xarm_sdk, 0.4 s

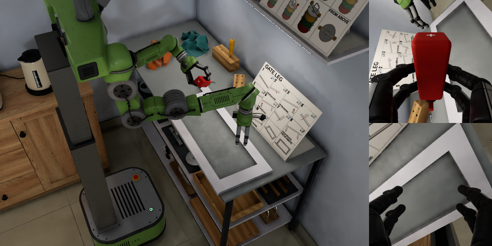R 567 -334 154, 0 0 -100, -58 -82 0, 94, tips 19 -55 147, 18 55 147, -18 55 146, -18 -55 147. L 539 -7 228, 38 -75 -55, -71 15 -69, 34, tips 19 25 144, 18 -26 144, -18 -24 144, -18 26 145. Base. Camera -163 -1266 1463, 29 62 -73, 90 -43 -1
right.set_servo_cartesian([567.5, -334.3, 154.3, -179.9, 0.0, -35.1])
right.set_gripper_position(631)
right.move_thumb(18.8, -54.9, 146.6)
right.move_index(18.4, 54.8, 146.8)
right.move_middle(-18.4, 55.2, 146.5)
right.move_ring(-18.4, -55.3, 146.5)
left.set_servo_cartesian([539.0, -7.3, 227.6, -128.5, -28.3, -132.5])
left.set_gripper_position(231)
left.move_thumb(19.4, 24.8, 144.5)
left.move_index(18.4, -25.5, 144.3)
left.move_middle(-18.4, -24.3, 144.0)
left.move_ring(-18.4, 26.0, 144.7)
base.move(0.0, 0.0, 0.0)

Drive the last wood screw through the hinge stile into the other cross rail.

right.set_servo_cartesian([567.7, -334.2, 154.3, -179.9, 0.0, -35.1])
right.set_gripper_position(633)
right.move_thumb(18.8, -54.2, 146.6)
right.move_index(18.4, 55.2, 146.8)
right.move_middle(-18.4, 55.9, 146.4)
right.move_ring(-18.4, -55.7, 146.5)
left.set_servo_cartesian([481.3, -36.1, 197.7, -131.7, -15.0, -148.6])
left.set_gripper_position(130)
left.move_thumb(19.3, -20.2, 116.5)
left.move_index(16.4, 32.5, 97.3)
left.move_middle(-20.4, 32.6, 97.0)
left.move_ring(-20.4, -33.1, 99.7)
base.move(0.1, 0.0, 0.0)
